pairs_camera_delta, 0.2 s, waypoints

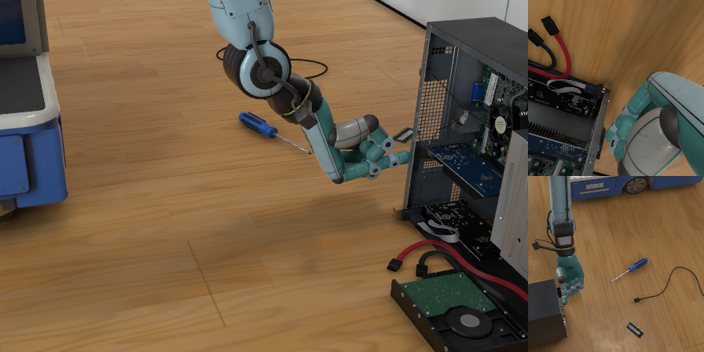R 202 -30 1087, 98 4 19, -14 81 57, 0, tips 25 52 96, 21 55 148, 7 52 89, -12 48 79, -27 46 71. Camera 573, 3 -88 -47

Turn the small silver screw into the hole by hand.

position x=+2 y=+0 z=-1 thumb thumb_x=+0 thumb_y=+0 thumb_z=+0 index index_x=+0 index_y=+1 index_z=+1 middle middle_x=+0 middle_y=-1 middle_z=+0 ring ring_x=+0 ring_y=-1 ring_z=+0 little little_x=+0 little_y=+0 little_z=+0
